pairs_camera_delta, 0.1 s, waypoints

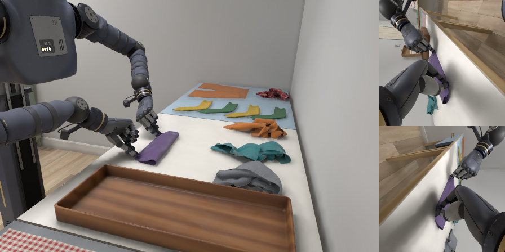R -175 81 878, 62 77 12, 23 -33 92, 0, tips 15 38 125, 17 51 125, 6 45 63, -10 43 56, -22 42 51. L -123 24 1040, 60 80 5, 33 -31 89, 0, tips 15 -39 124, 17 -52 126, 6 -45 63, -10 -43 56, -22 -42 51. Base. Camera 401, 4 -94 -34

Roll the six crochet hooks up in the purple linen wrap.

R: position x=-2 y=+2 z=-2 grip=+1 thumb thumb_x=+0 thumb_y=-3 thumb_z=-1 index index_x=-2 index_y=+10 index_z=+1 middle middle_x=+0 middle_y=+0 middle_z=+8 ring ring_x=+0 ring_y=-2 ring_z=+8 little little_x=+1 little_y=-3 little_z=+5 | L: position x=+0 y=+0 z=+3 rotation rx=+0.4 ry=-0.1 rz=+0.2 thumb thumb_x=+0 thumb_y=+4 thumb_z=+0 index index_x=-1 index_y=-7 index_z=+0 middle middle_x=+0 middle_y=+0 middle_z=+6 ring ring_x=+0 ring_y=+2 ring_z=+8 little little_x=+1 little_y=+3 little_z=+5 | base forward=+0 left=+0 turn_left=+0.0
